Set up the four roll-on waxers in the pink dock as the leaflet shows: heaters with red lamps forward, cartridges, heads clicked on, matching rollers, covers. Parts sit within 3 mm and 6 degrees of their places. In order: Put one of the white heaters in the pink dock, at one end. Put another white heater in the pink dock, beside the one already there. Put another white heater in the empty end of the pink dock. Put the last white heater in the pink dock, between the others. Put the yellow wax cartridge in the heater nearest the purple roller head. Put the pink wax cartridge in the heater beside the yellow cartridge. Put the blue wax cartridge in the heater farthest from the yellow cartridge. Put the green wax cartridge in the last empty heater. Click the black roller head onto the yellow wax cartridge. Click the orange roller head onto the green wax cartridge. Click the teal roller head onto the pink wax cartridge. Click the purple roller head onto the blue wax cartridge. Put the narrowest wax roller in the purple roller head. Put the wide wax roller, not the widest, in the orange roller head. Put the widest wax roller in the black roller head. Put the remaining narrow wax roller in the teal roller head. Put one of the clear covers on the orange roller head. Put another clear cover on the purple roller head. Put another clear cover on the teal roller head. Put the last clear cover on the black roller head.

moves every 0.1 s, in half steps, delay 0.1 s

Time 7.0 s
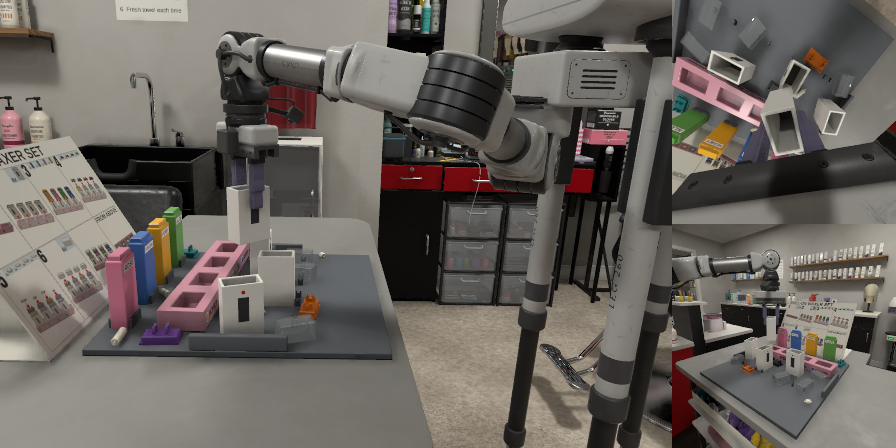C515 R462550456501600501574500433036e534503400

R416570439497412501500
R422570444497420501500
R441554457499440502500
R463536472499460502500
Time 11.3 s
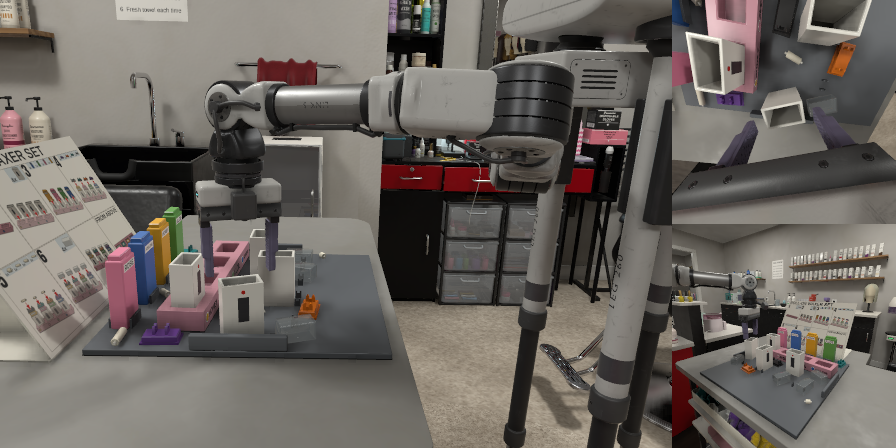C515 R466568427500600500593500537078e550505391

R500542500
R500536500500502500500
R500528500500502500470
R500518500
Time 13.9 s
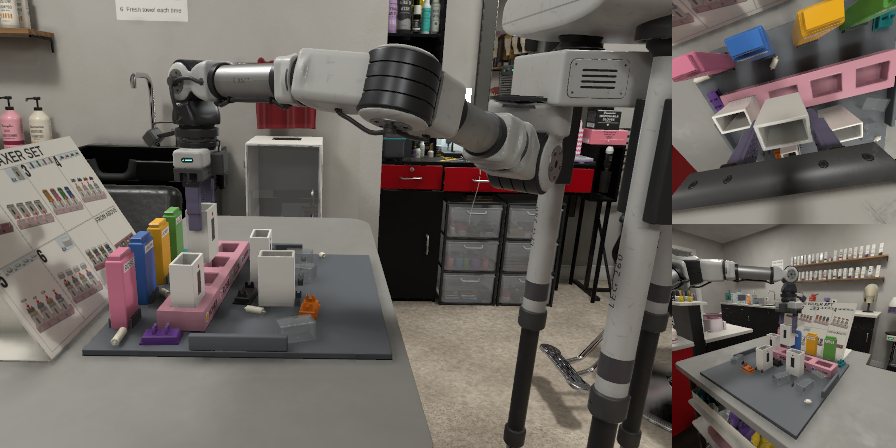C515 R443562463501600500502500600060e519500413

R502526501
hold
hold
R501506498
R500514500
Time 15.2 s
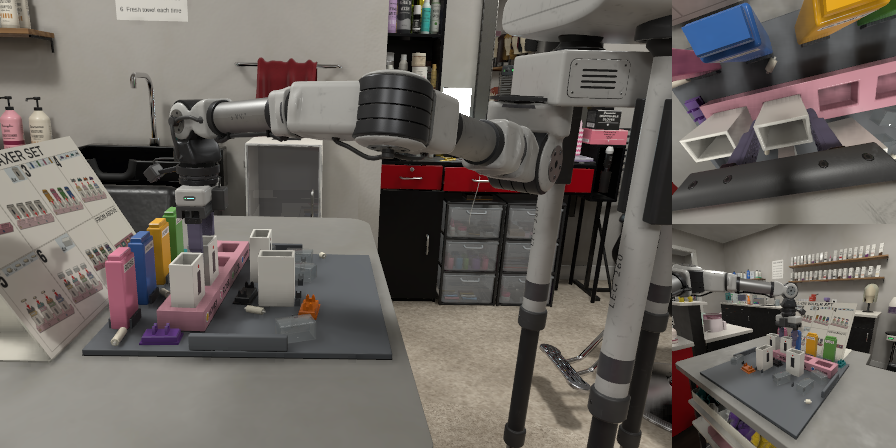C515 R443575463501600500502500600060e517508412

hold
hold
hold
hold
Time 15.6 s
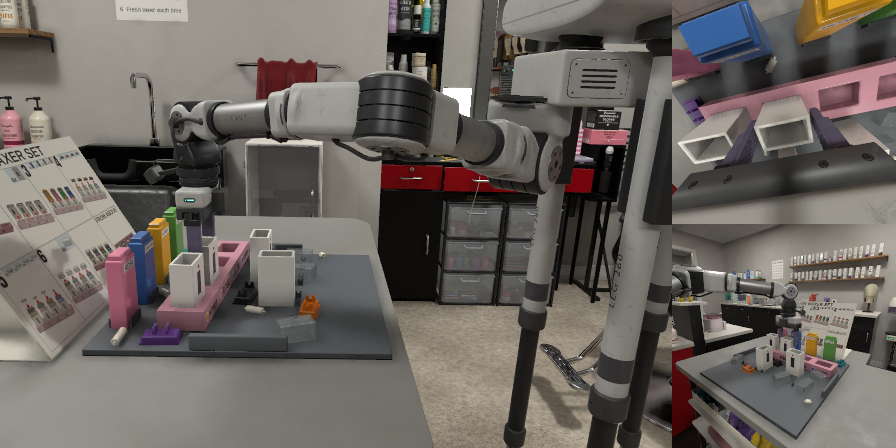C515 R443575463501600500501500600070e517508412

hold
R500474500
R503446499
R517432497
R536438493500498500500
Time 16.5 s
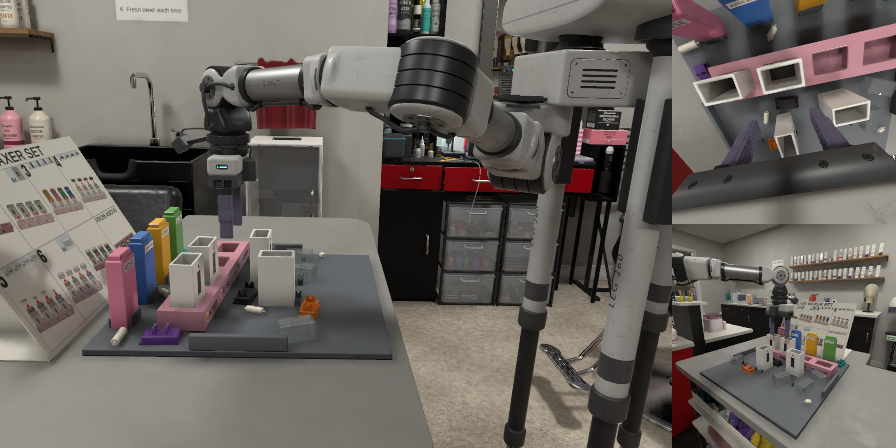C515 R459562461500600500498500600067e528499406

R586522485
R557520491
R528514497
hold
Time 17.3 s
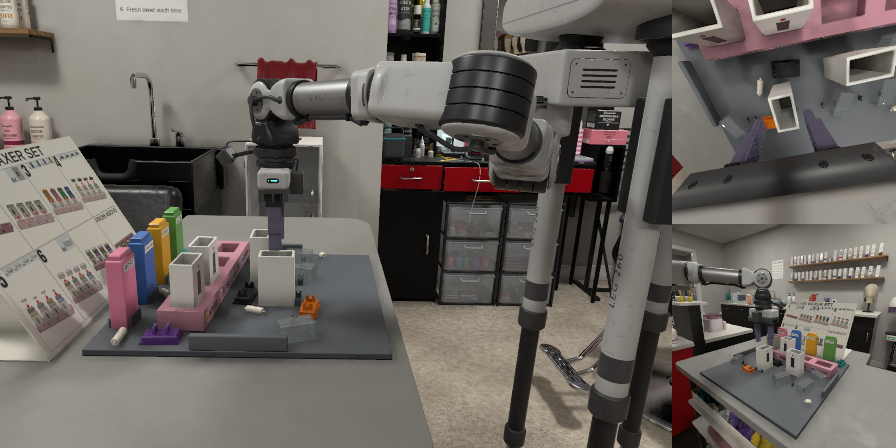C515 R476566458501600500496500600054e541503396

R499534502
R500544500
R500544500
R500536500
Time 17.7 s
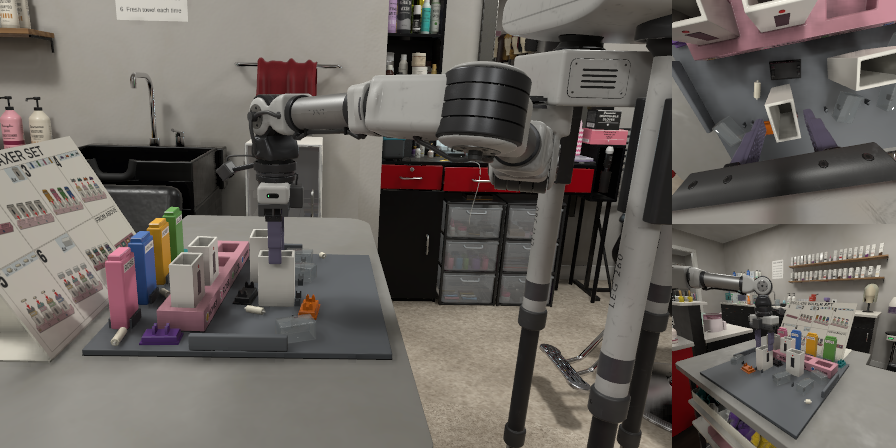C515 R476573459501600500496500600054e540505396

R500528500500500500470
R500518500
hold
hold
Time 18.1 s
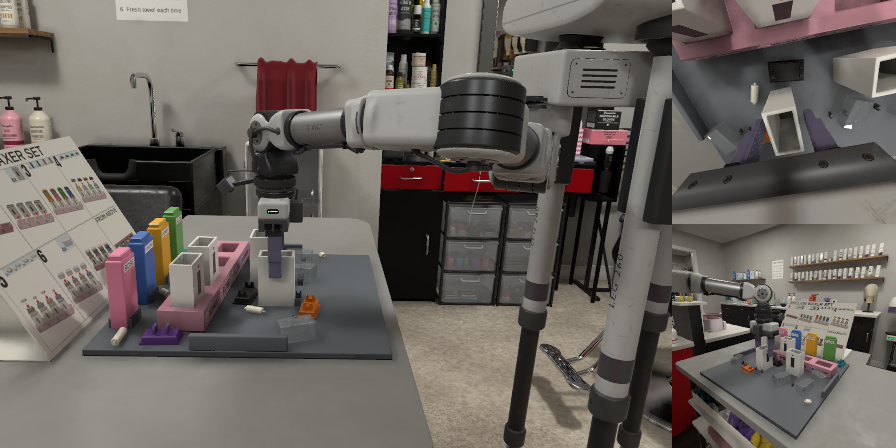C515 R476578459501600500495500600051e539508395

hold
R500500500
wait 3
R500486500
R499468502500502500500
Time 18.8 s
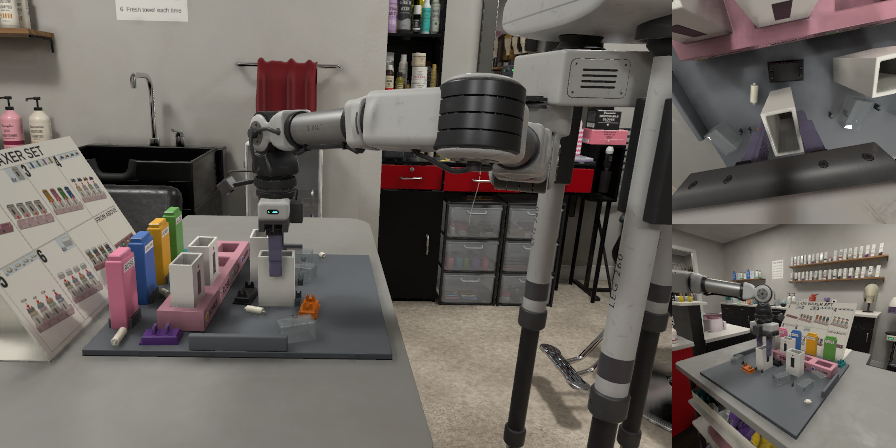C515 R476578459501600500496500600036e539508395

R493438510500510500500
R484414526500524500500
R468400549500546500500
R456402570500564500500
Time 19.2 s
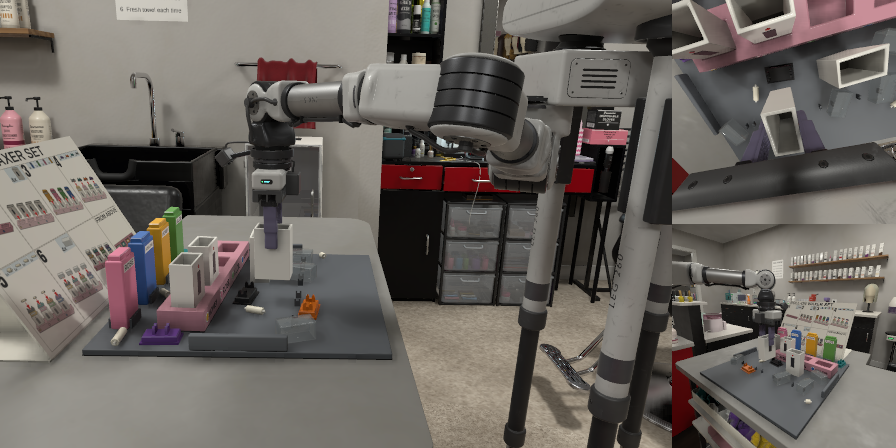C515 R473564462501600500507500600036e538503397

R448424584500576500500
R445452589500582500500
R445478589502584501500
R445492589501584503500
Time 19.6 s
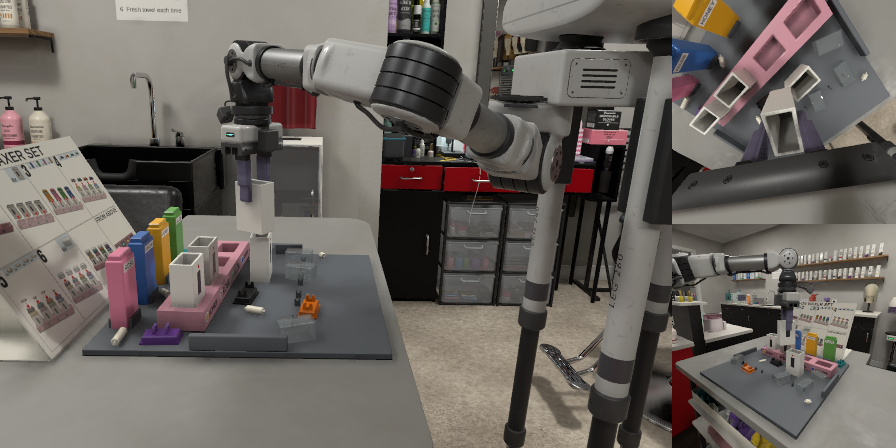C515 R462550479501600500558499581036e523500409

R444498591501584503500
R444504591501584503500
R446532587502580501500
R450564578500572500500
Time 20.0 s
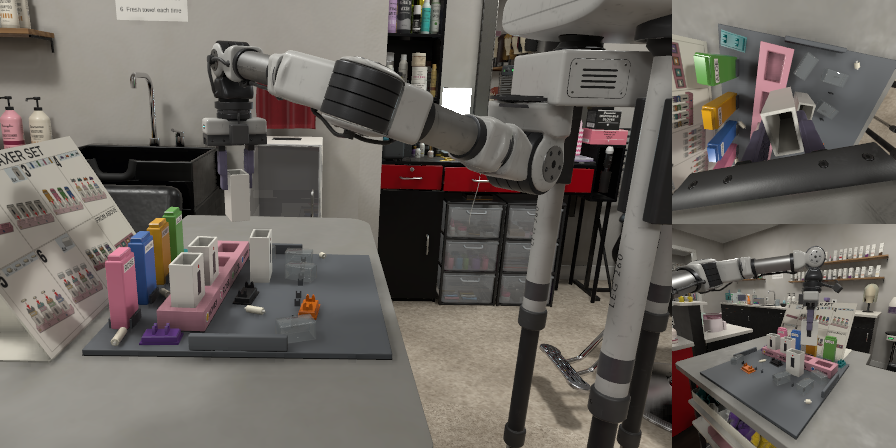C515 R451551497501600500594499535036e508503425

R463582560499556502500
R476578537501536503500
R488550516502518501500
hold
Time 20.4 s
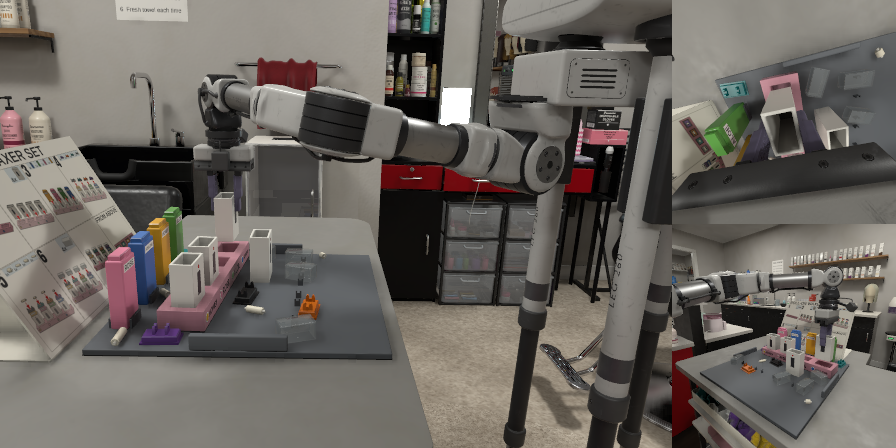C515 R444566508501600500600499500036e500512437

hold
hold
hold
R503508499499500502500
R504518500
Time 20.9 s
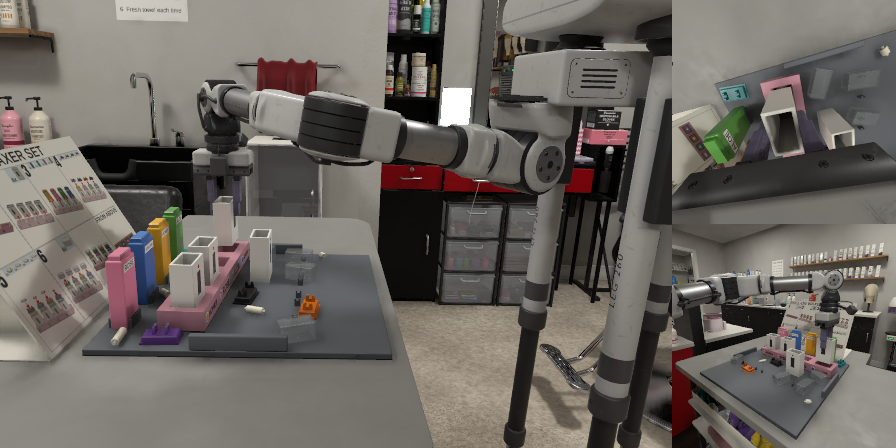C515 R444567508501600500600499499036e499514437

R503522499
R500522500
R500522500
R500524500
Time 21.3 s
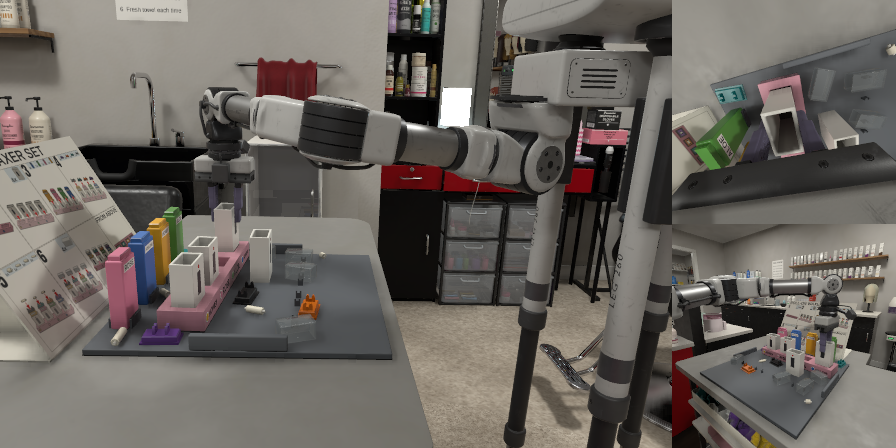C515 R444571508500600500600500499036e499515436

R500520500
R500516500500500500515
R500508500500500500510
hold
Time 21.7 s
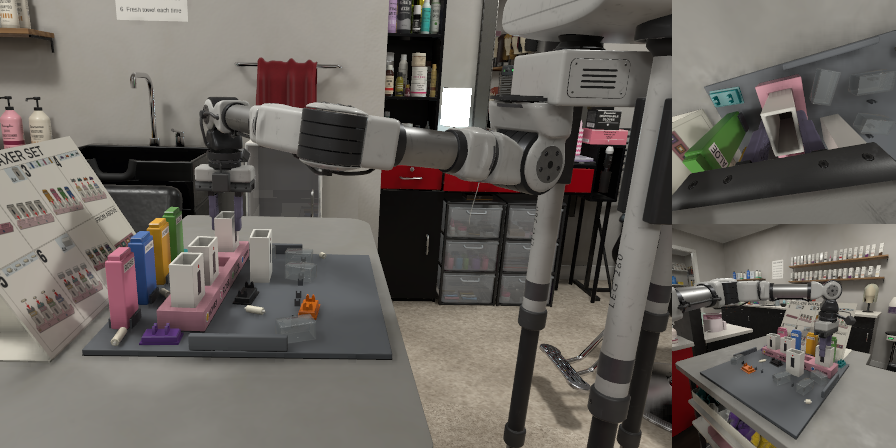C515 R444575508500600500600500499036e499518436

R500500500
hold
hold
hold
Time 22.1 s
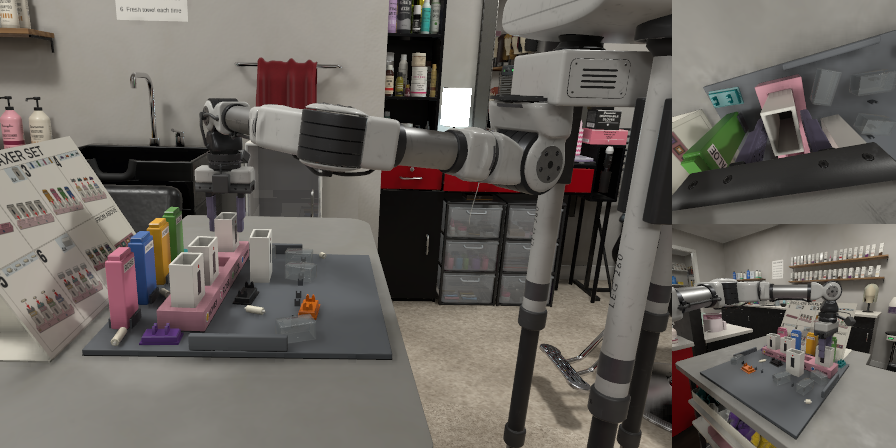C515 R444575508500600500600500499046e499518436

hold
R500470500
R501438498
R511420490
R524426476498498499508
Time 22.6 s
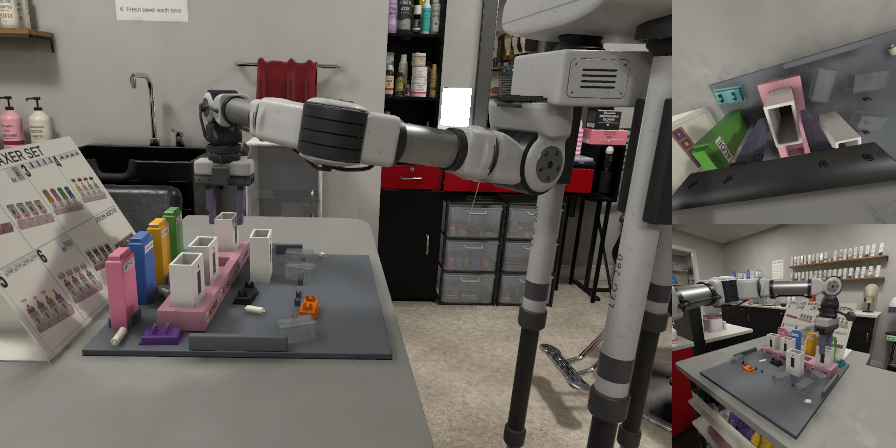C515 R444570508500600500600500499046e499515436

R543454454498496499500
R560484437500496500500
R571512427501496498500
R570526429501496498500e552518416
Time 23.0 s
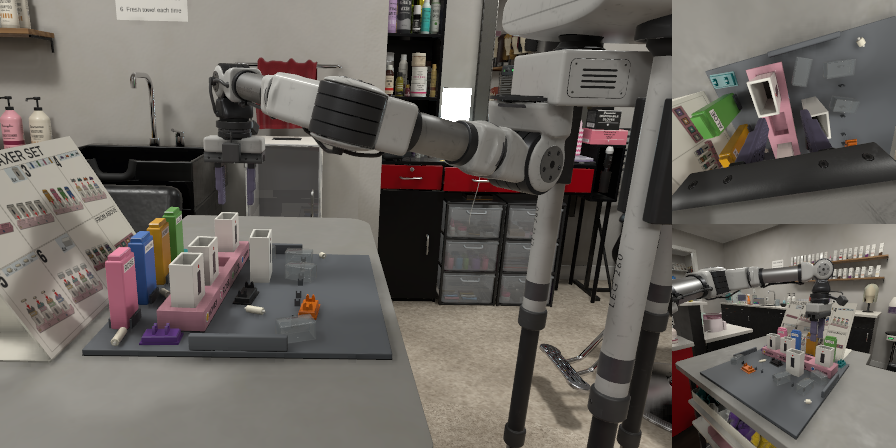C515 R452559500500600499600500501046e505509427

R555534444e540526437
R535532463500498500500e528520458
R517520483
R507508494
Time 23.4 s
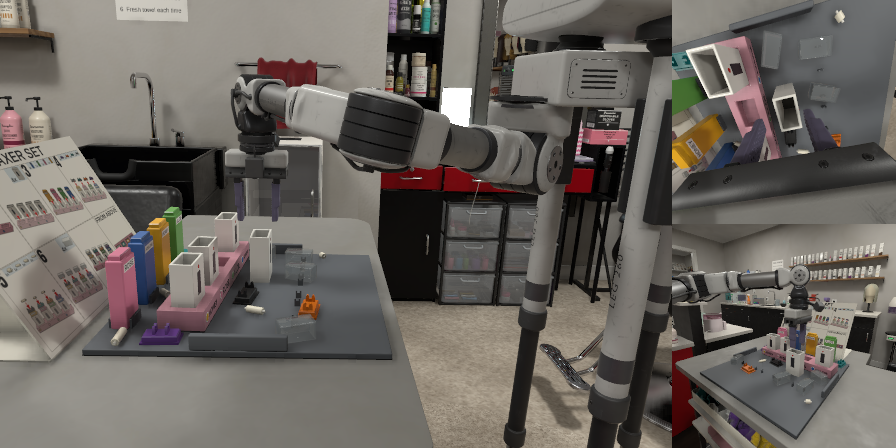C515 R464565489500600500600500503054e514513414

hold
hold
R500518500499498497500
R500536500
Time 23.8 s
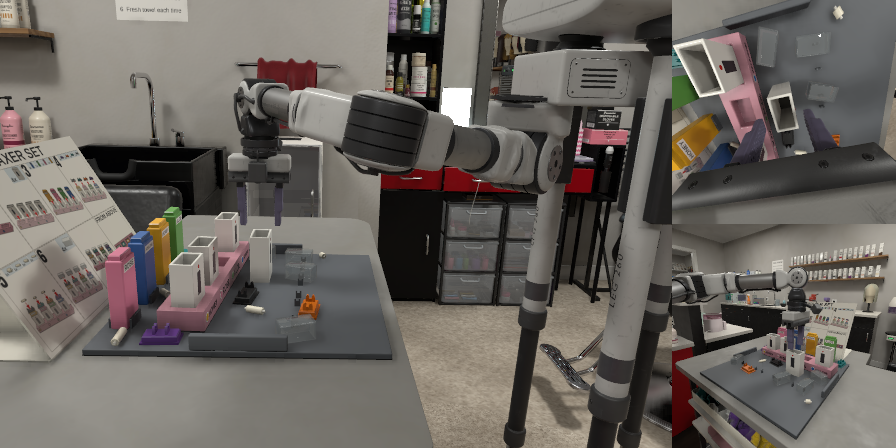C515 R465566488500600500600500503054e515513413

R500546500500498500500
R499544502
R500538500
R500530500500500500470
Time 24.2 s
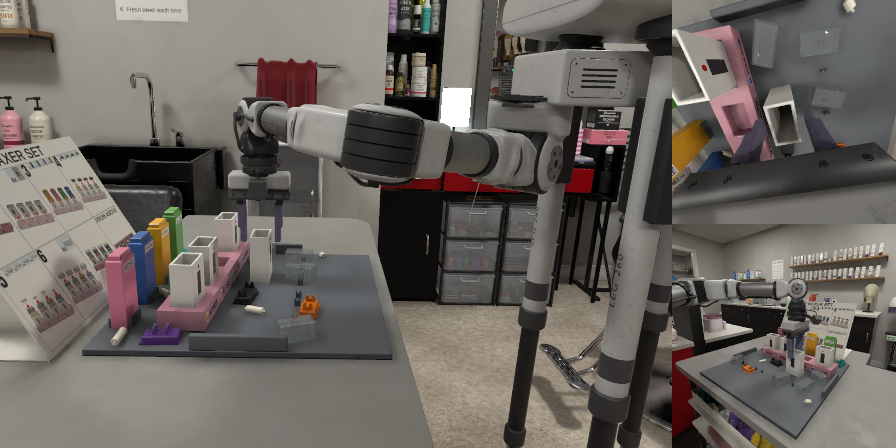C515 R465575488500600500600500504054e514517413

R500518500
hold
R500500500
R500500500
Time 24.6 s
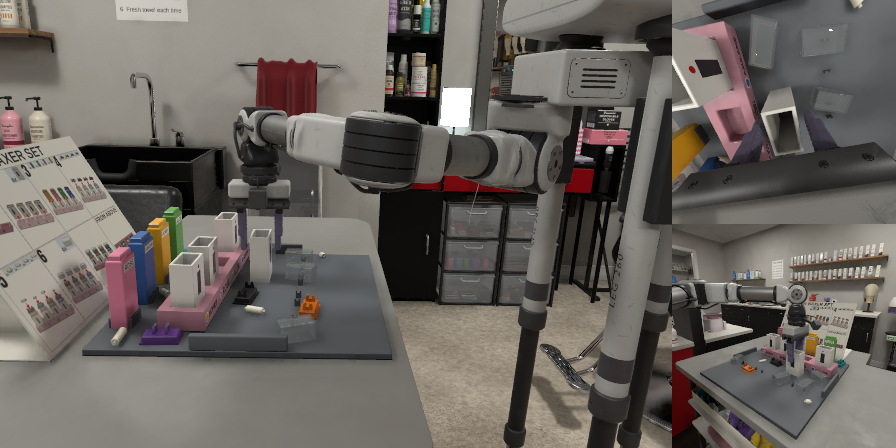C515 R465578488501600500600499504048e514519413

hold
hold
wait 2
R496472498
R489446499500502500500
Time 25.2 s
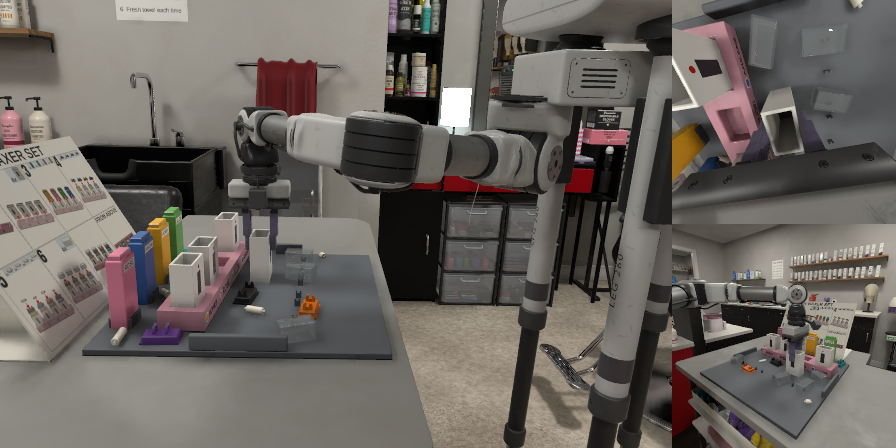C515 R465578488501600500600499504036e514519413

R468432498
R444440496500504500500
R422468492500506500500
R416496492500506500500
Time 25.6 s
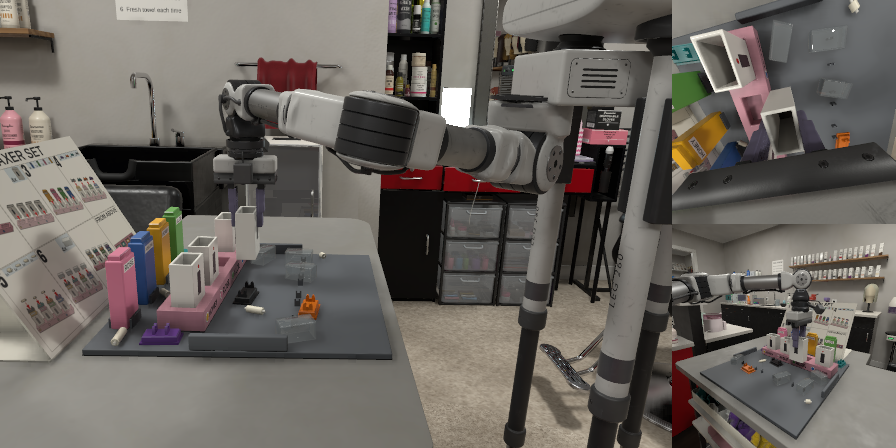C515 R457566487501600500600499502036e512513415

R430510494500504500500
R453510496
R477506498501502503500
hold
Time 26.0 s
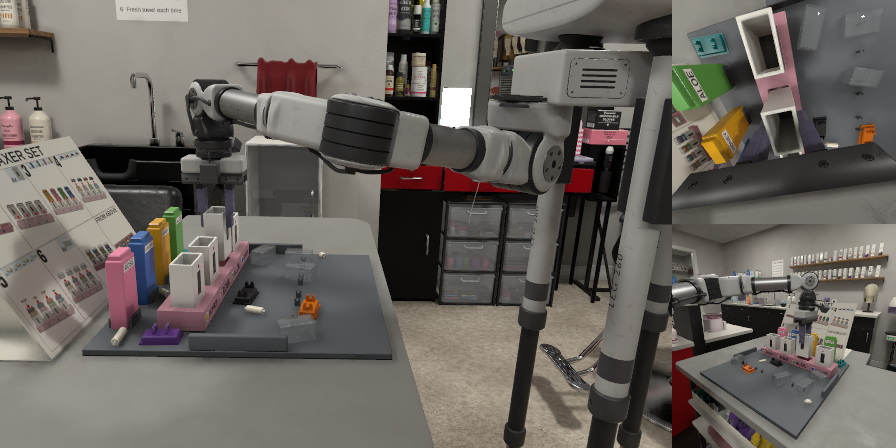C515 R444567486501600500600499500036e507514422

hold
hold
R501506498
R501514498
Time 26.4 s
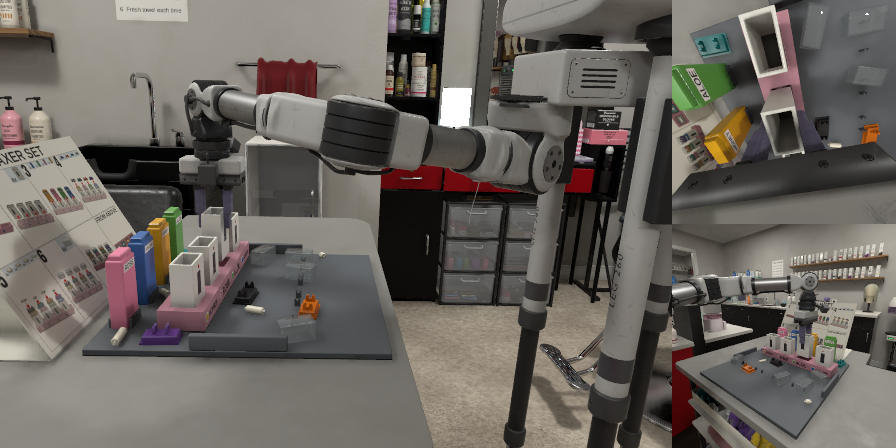C515 R444567486500600500600500499036e507515422

R501520498
R500522500
R500522500
R500524500
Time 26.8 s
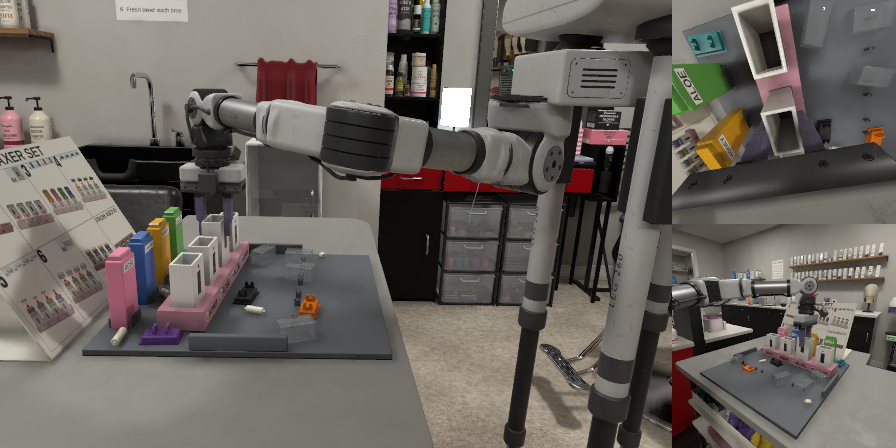C515 R444571486500600500600500499036e507516421

R500522500
R500516500500500500514
R500506500500500500510
hold
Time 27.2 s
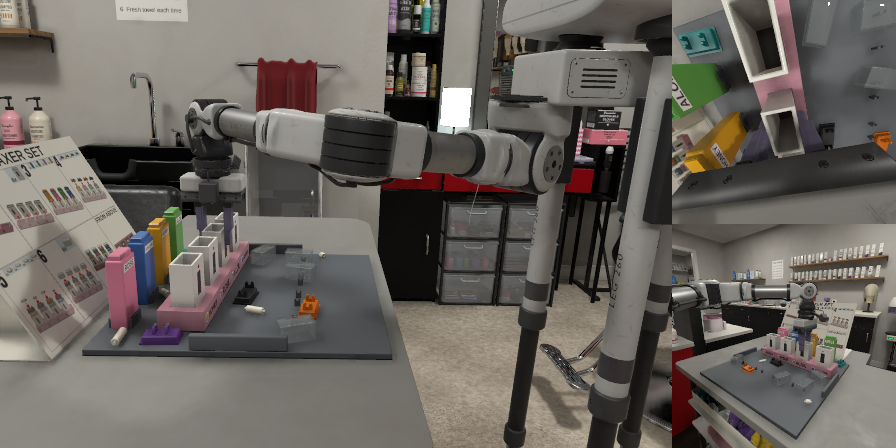C515 R444575486500600500600500499036e507518421

hold
hold
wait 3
R500484500
R500466500
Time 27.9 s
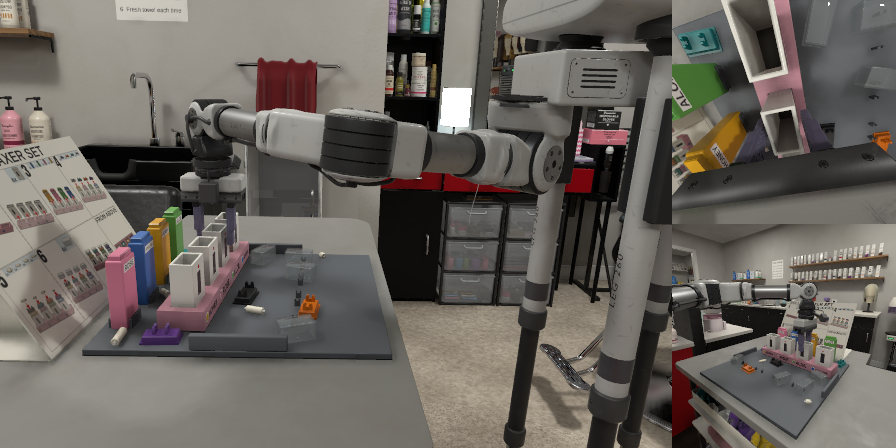C515 R444575486500600500600500499046e507519421

R496440498
R488424497500500500503
R461432493500498500500
R432456490
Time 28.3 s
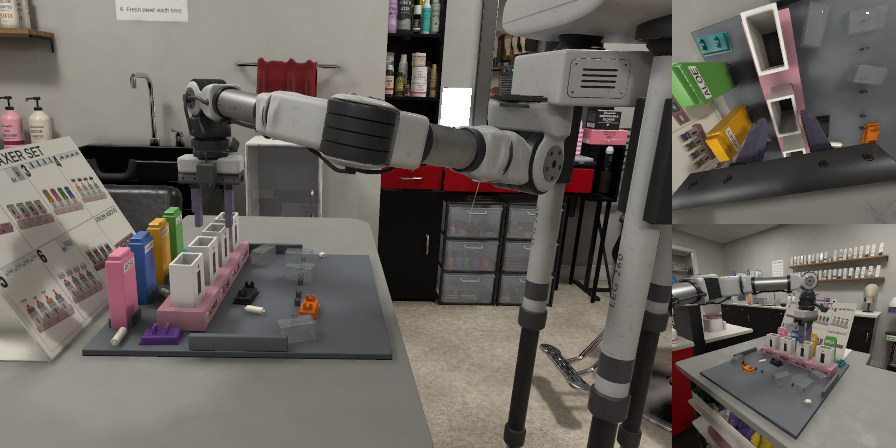C515 R443565485500600500600500499046e507513422

R404484484500496500500
R396498482500496500496
R415504485
R442504491
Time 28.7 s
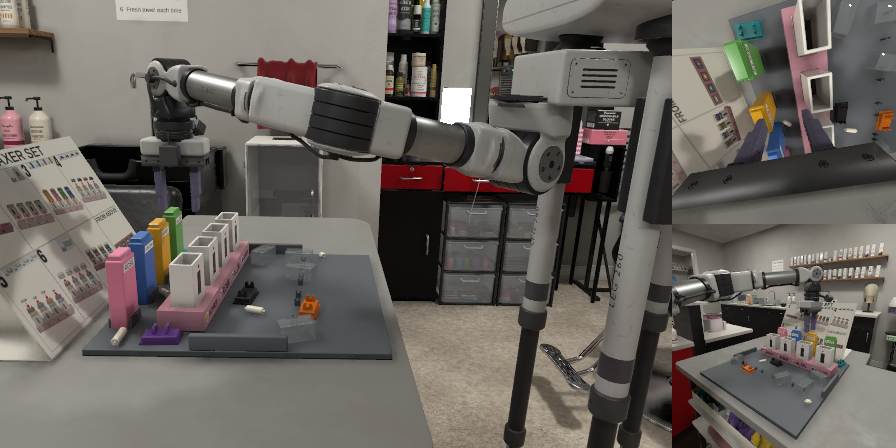C515 R426559482501600500600499501049e501511434

R472504494499500502505
R490502498
hold
hold
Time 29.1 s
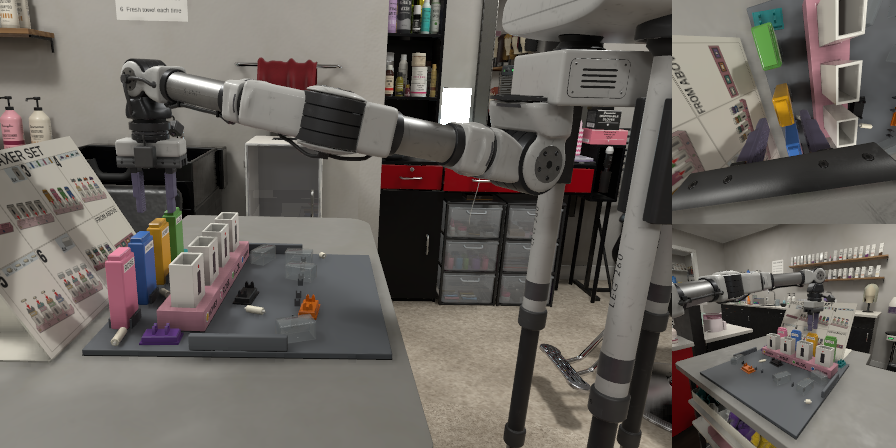C515 R418559481501600500600499502044e498512440

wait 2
R500516500500498500500
R500530500
R500540500498498499500
R500538500
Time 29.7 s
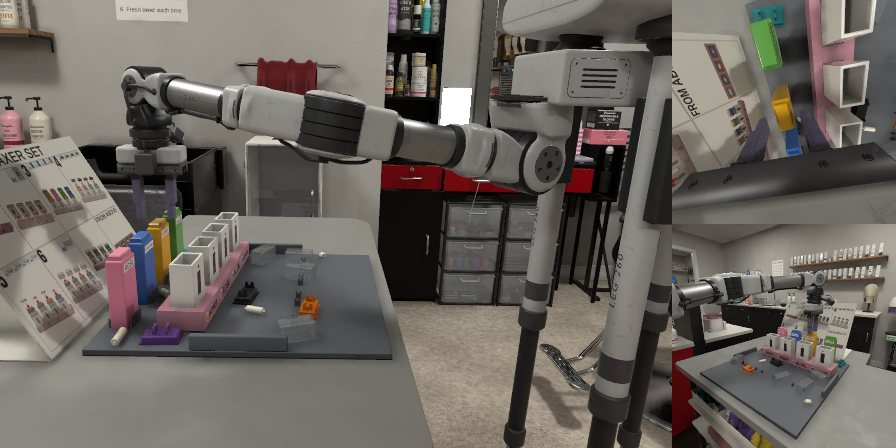C515 R418563481501600500600499503044e498514440

R500534500
R501528498500500500470
R500516500
R500508500
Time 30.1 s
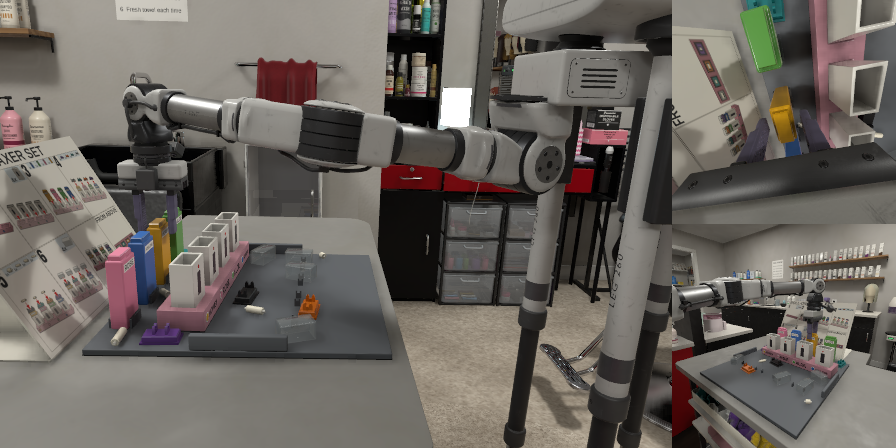C515 R418570480501600499600499503044e498517439

hold
hold
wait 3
R500486500
R499470502
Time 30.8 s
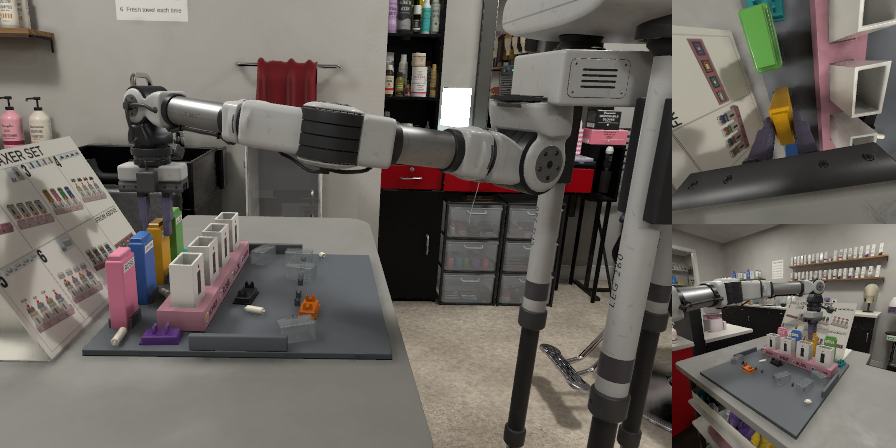C515 R418570481501600499600499503025e498517439

R499440502
R500416500
R502398496
R507394490
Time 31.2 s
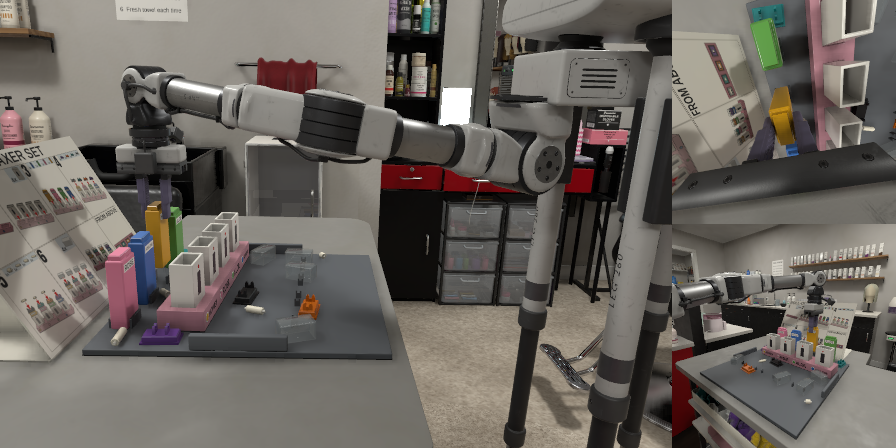C515 R418560481501600499600499503025e498512440

R519400469
R532412446500502500500
R545442422
R556474409500502500500
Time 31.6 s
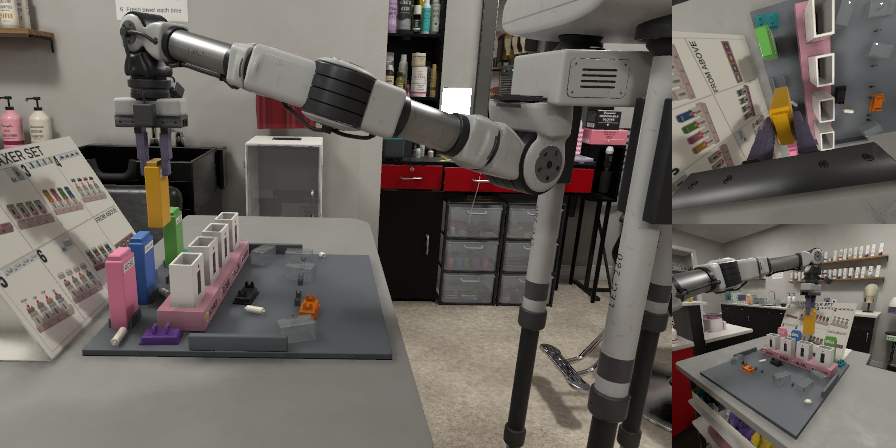C515 R422539475501600499600499503025e501502439

R560504400
R561518398500502500500
R559526402
R552524412501502498500
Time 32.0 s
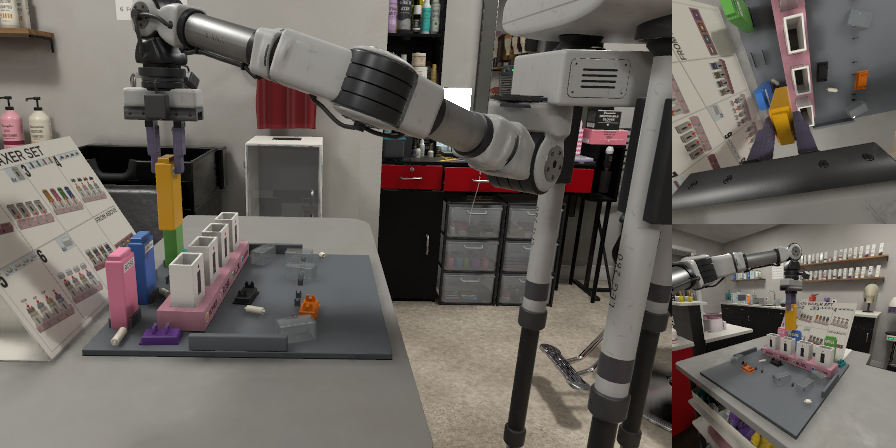C515 R434538456500600499600500501025e514501419

R539518434e541516451
R527512457e526518468
R512506479e514510484
hold
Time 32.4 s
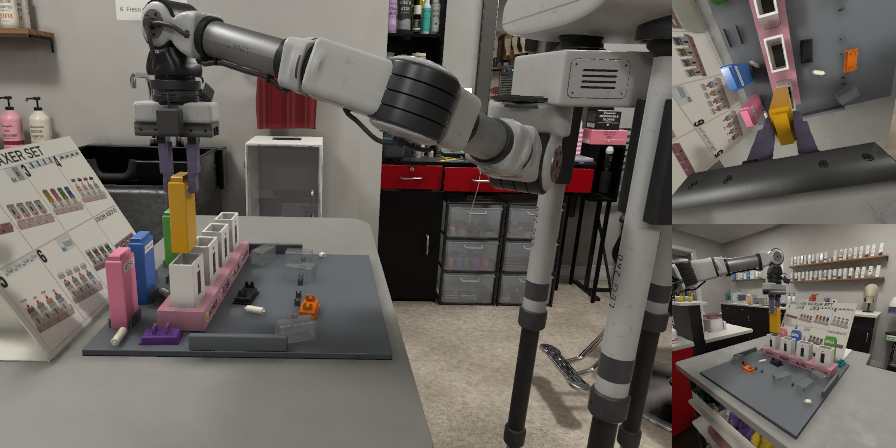C515 R442542442501600500600499500025e523504407

hold
hold
R500506500500502500500
R501514498
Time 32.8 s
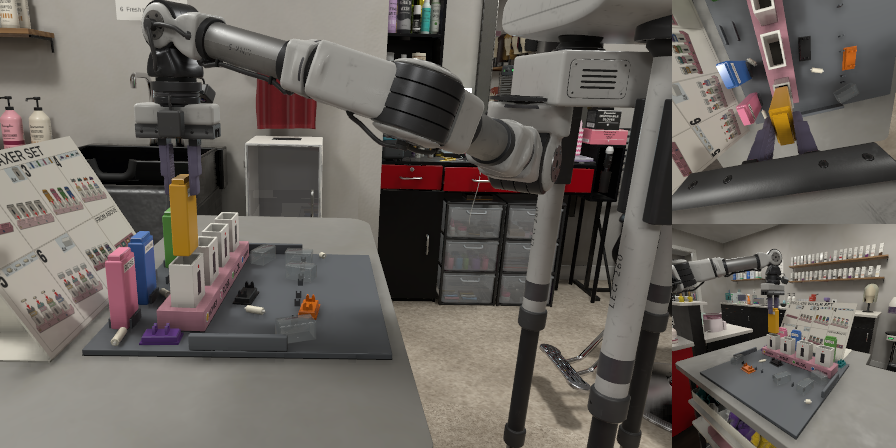C515 R443542441501600500600499500025e524505407

R501522498498502499500
R500528500
R500544500
R500562500
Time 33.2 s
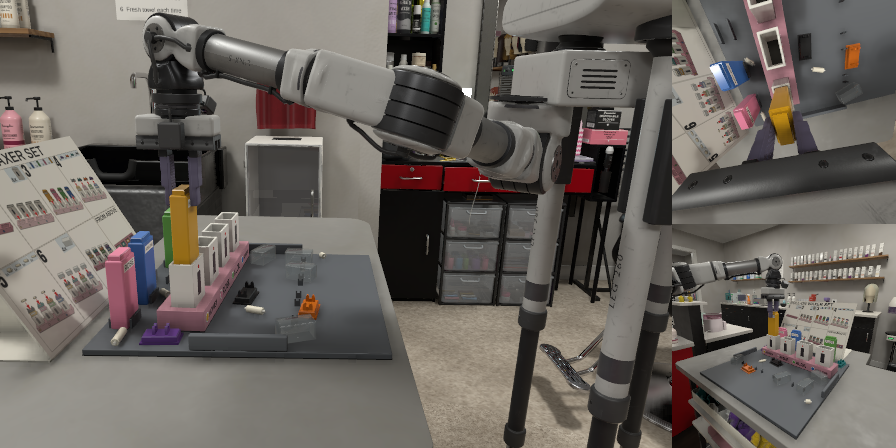C515 R443547441501600499600499499025e524506406

R500572500
R501570498
R501554498
R500536500
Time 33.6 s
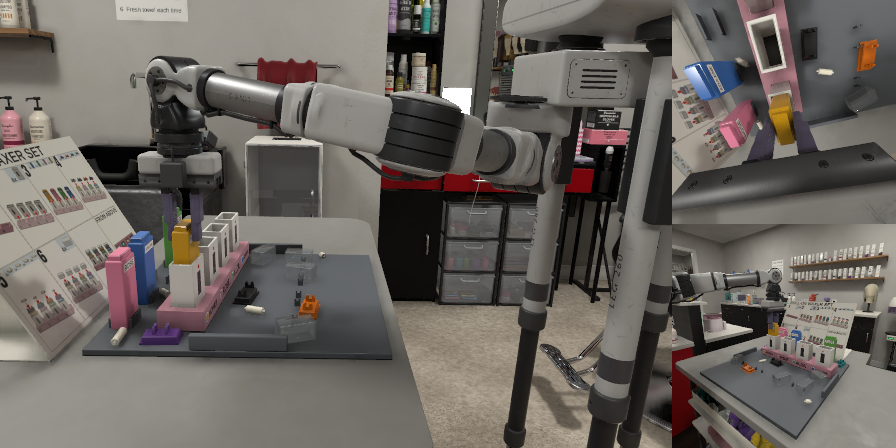C515 R443561441501600499600499499025e524513404

R500522500500500500500
R500514500500500500514
R500504500500500500511
hold
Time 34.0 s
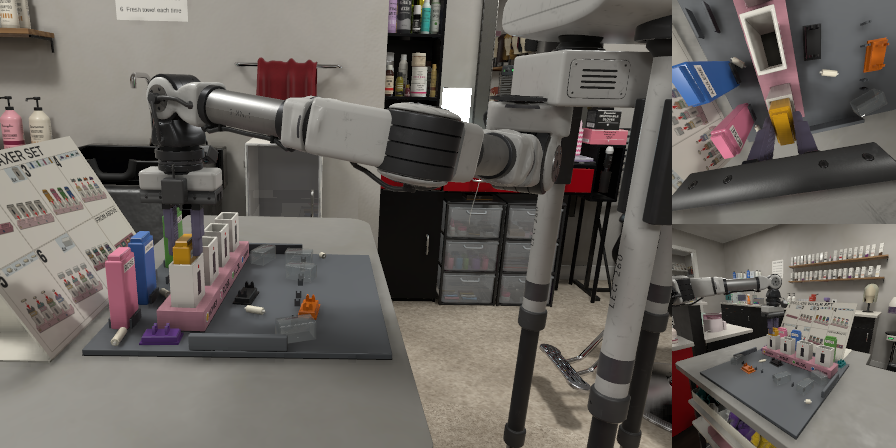C515 R443566440501600499600499499025e524516403

hold
hold
hold
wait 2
R500460500
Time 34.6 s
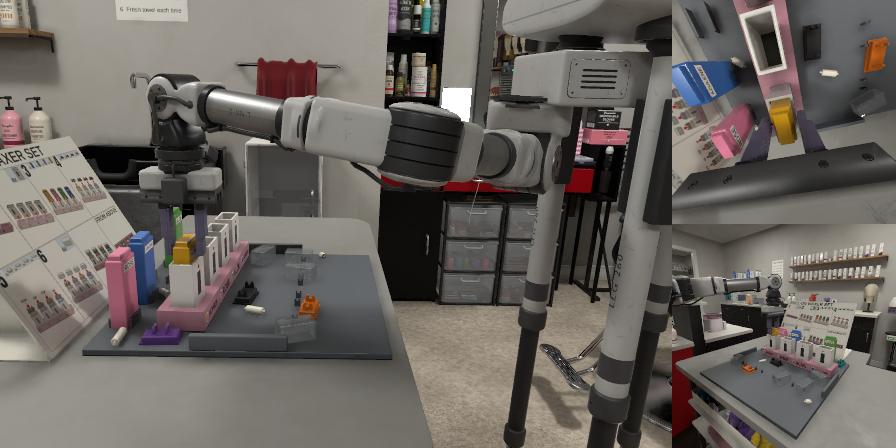C515 R443565440501600499600499499036e524516403

R496426498500500500508
R479436497
R455478492500498500500
R418508486
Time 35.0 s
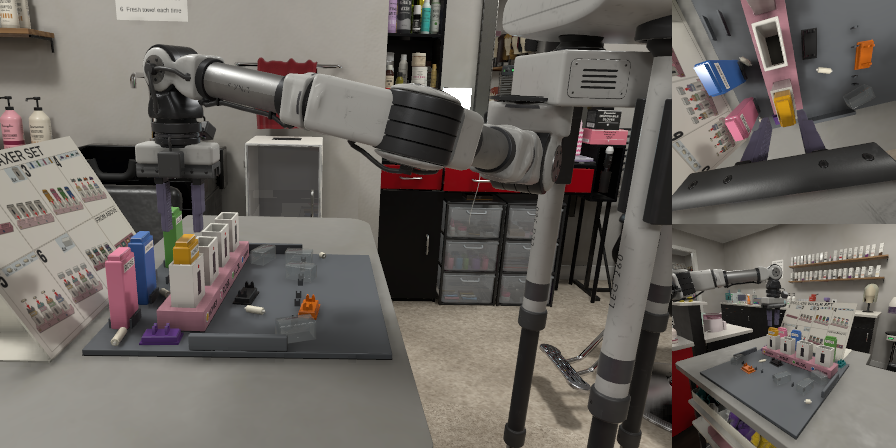C515 R441555440501600499600499499036e523511405

R392518481502496501500
R405522482
R433522487499498502500
R466512493
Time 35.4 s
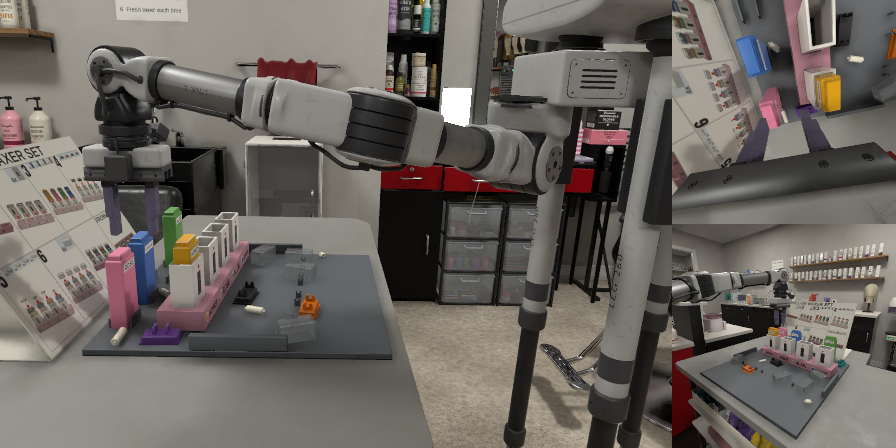C515 R424558437501600500600499501044e511513418

R486504498
hold
hold
R500516500500498500500
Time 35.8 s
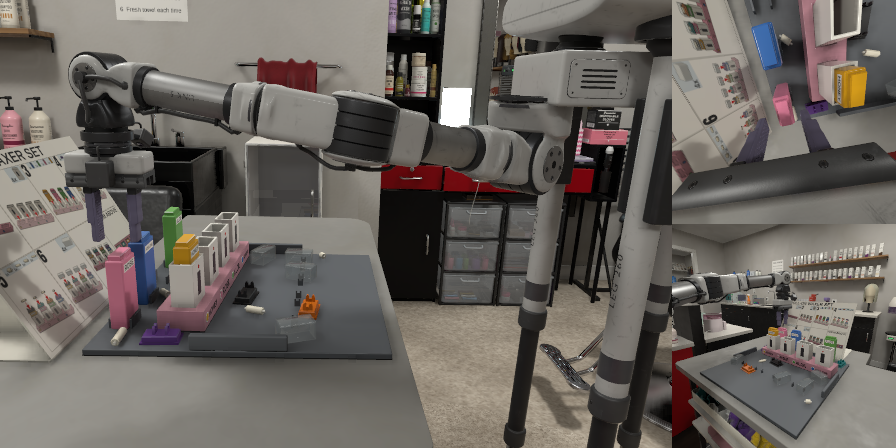C515 R419559436501600500600499502044e507513422

R500530500
R500540500500498500500
R500540500
R501534498
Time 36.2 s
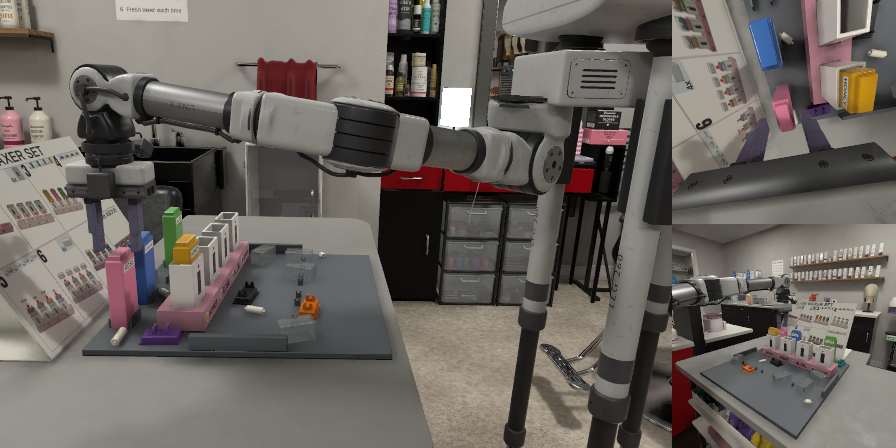C515 R419564436501600500600499502044e508516421

R501528498500500500470
R500518500
hold
hold
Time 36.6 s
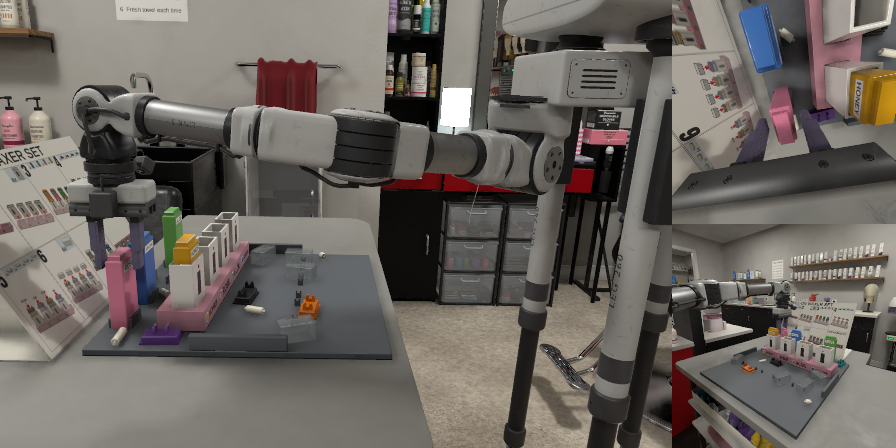C515 R419570436501600499600499503044e508519420

hold
hold
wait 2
R500486500
R502468501
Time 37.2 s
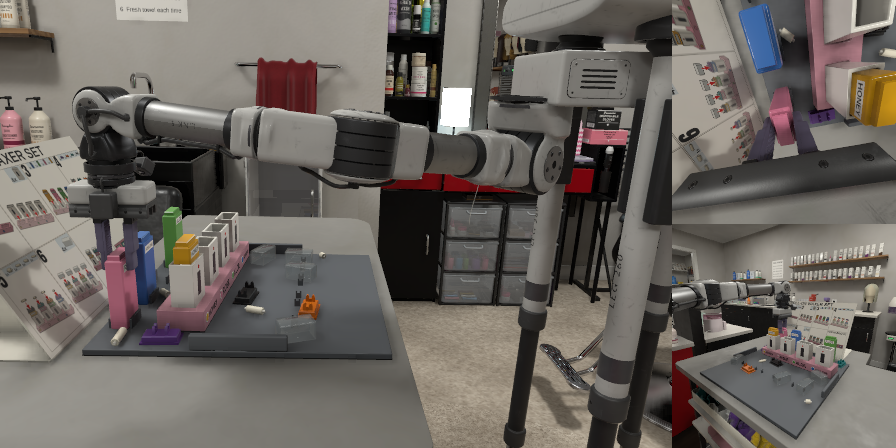C515 R419570436501600499600499503025e508519420

R503436504
R507412508
R520392523500502500500
R538390542
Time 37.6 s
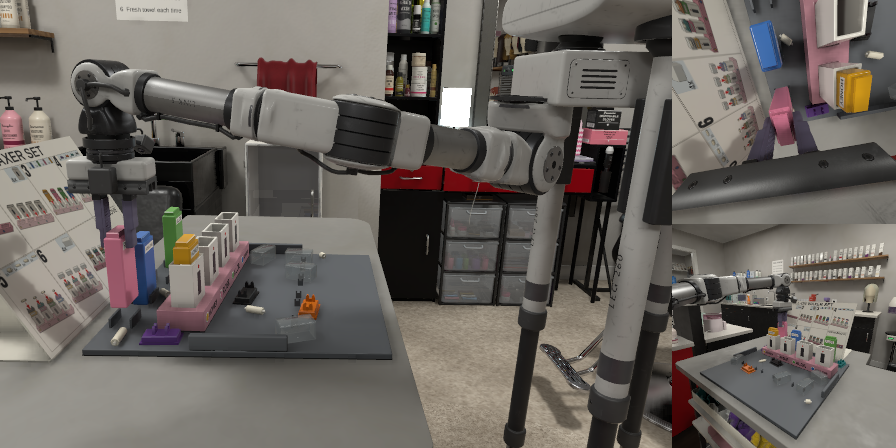C515 R420559436501600500600499503025e508513422

R554392560500502500500
R566400571500504500500
R572424578
R571456575499504497500
